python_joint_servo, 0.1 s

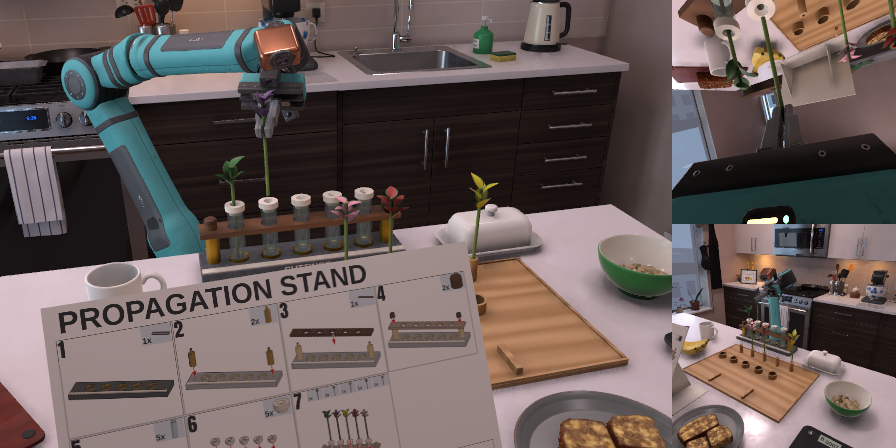R joints -50 -36 118 -60 71 72, 401 123 257, 88 -23 -42, 25 97 0, 5. Camera 1488 79 582, -90 14 -42, 15 99 -1
arm.servo_j([-0.877, -0.625, 2.063, -1.050, 1.237, 1.251])
arm.gripper.move(0.005)

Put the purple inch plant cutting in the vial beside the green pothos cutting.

arm.servo_j([-0.869, -0.624, 2.071, -1.050, 1.226, 1.254])
arm.gripper.move(0.006)
